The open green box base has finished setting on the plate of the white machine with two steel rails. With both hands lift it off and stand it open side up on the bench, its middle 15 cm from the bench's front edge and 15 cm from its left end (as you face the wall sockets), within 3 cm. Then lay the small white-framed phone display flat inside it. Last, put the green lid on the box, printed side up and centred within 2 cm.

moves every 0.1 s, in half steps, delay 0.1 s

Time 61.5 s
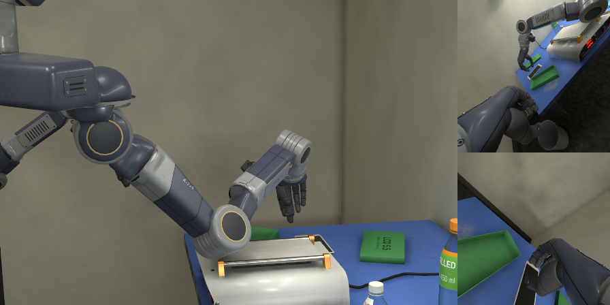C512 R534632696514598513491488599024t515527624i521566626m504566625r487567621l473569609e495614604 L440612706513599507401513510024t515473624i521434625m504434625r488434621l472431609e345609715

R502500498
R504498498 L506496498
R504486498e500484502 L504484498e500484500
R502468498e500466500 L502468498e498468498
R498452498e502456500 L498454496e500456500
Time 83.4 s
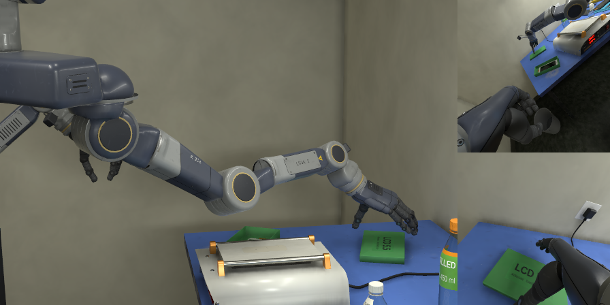C512 R591641688514594532597493478096t520481620i523618619m504620623r486618617l470607600e499599624 L419611715511599500401511497024t515473624i521434625m504434625r488434621l472431609e329612705

R498538498
R498524498
R498510498
hold
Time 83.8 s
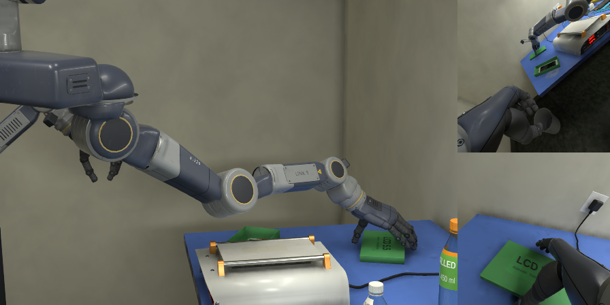C512 R591648688515594532597493477096t520481620i523618619m504620623r486618617l470607600e498600625 L419611715511599500401511497024t515473624i521434625m504434625r488434621l472431609e329612705

hold
hold
Rt500505502i499491504m500489503r501488504l502497502
Rt498512503i499487505m499486504r500487505
Rt497516504i499487505m499486503r500486504
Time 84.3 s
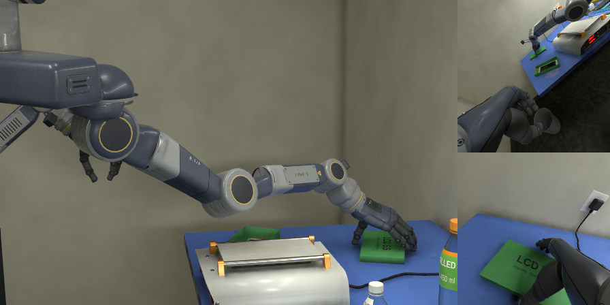C512 R591649688515594532597493478096t520483621i522612621m504613625r487611620l471606602e498600625 L419611715511599500401511497024t515473624i521434625m504434625r488434621l472431609e329612705

Ri500486504m500486502r500486503
Rt498506501i500486503m500486501r500486502
Rt497503501i500486503m500486501r500486502
Rt496509502i500486502m500486500r500486501
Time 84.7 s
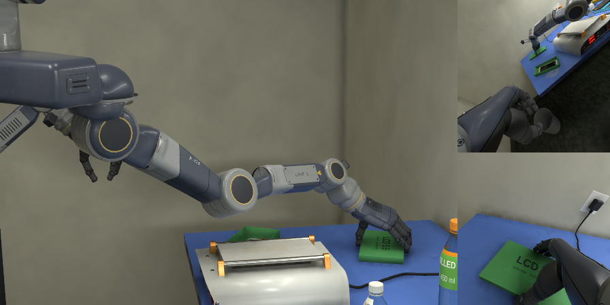C512 R591648688515594532597492478096t518487622i522599625m503599628r487599623l472604602e498600625 L419611715511599500401511497024t515473624i521434625m504434625r488434621l472431609e329612705

Rt495516503i499486502m501486500r500486501
Rt495518503i499486501m501486499r500486501
Rt494518503i499486501
Rm501486499
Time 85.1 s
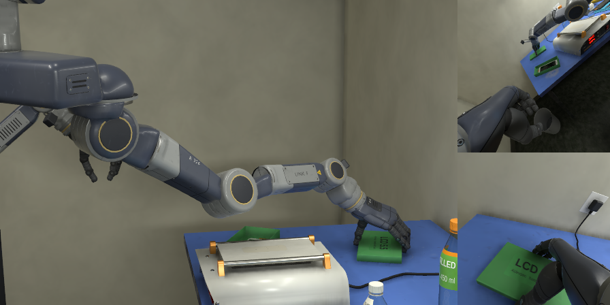C512 R591648688515594532597492478096t516484622i521595626m503595628r486595624l472604602e498600625 L419611715511599500401511497024t515473624i521434625m504434625r488434621l472431609e329612705

hold
R496502498
R496494498e502486502 L498490500e502490500
R498478498e502470504 L498474500e502474500
R498458498e502458504 L500460498e502460504
R498446498e502454502 L498450496e504452508
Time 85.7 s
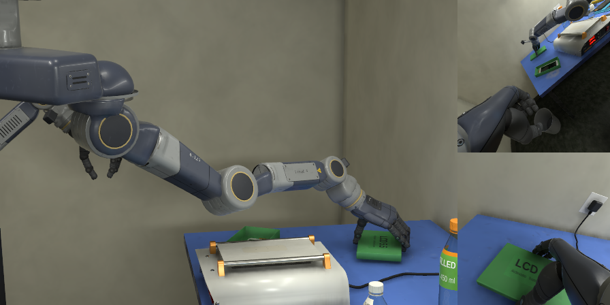C512 R591645688515594532597492477096t516484622i521595626m503595628r486595624l472604602e498595625 L419607715511599500401511497024t515473624i521434625m504434625r488434621l472431609e329607705

R498448498e502454502 L498448498e504454508
R498454498t499516503i499497500e502456504 L498456500e502458504
R498458498i499496500e500458504 L498460500e502460502
R498460498t498517503i499495500e500458504 L498462498e502462500
